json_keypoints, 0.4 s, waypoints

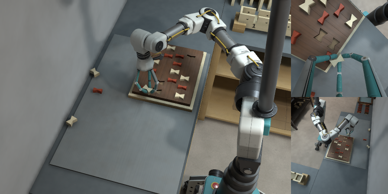R 517 -196 893, -18 10 -98, -9 99 12, 17, tips 0 -15 199, 14 8 199, -13 7 199. Base. Camera 253 930 2259, 15 -61 -78, -96 -27 2
{"arm": {"points": [538.2, -207.9, 1010.4, 518.9, -214.6, 890.7, 515.5, -177.7, 895.0], "thumb": [0.0, -15.0, 199.0], "index": [13.6, 8.0, 198.9], "middle": [-12.8, 6.6, 199.4]}, "base": [0.0, 0.0, 0.000]}

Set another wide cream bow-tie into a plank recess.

{"arm": {"points": [502.9, -256.7, 998.2, 477.5, -254.0, 880.4, 467.3, -233.9, 885.3], "thumb": [0.0, -5.9, 196.3], "index": [0.9, 0.6, 194.0], "middle": [1.5, -2.9, 193.4]}, "base": [0.0, 0.1, 0.000]}
